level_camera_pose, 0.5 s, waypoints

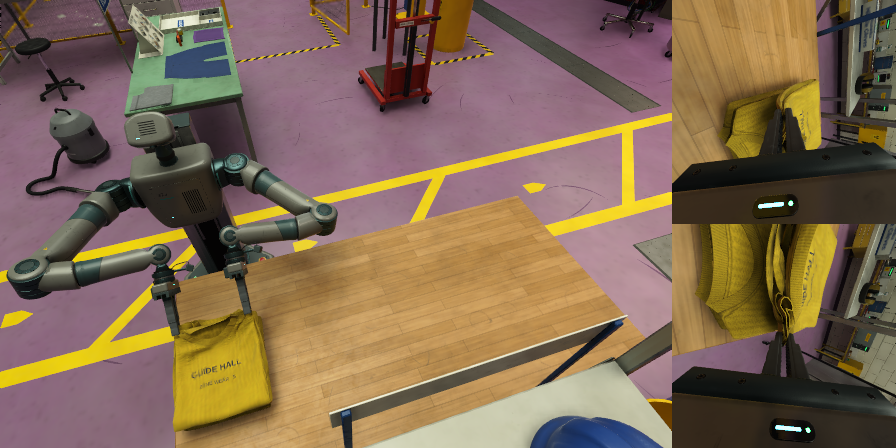R -574 1107 513, 21 62 -75, 17 -78 -60, 8. L -348 1106 585, 21 63 -75, 17 -78 -61, 7. Base. Camera 1248, -3 75 66, 100 4 0
R356777378521562425517422440008 L413777396521563425517422439007 B500500500

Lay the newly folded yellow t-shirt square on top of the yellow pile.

R355789382521559422516419443008 L412789400521562424517421440006
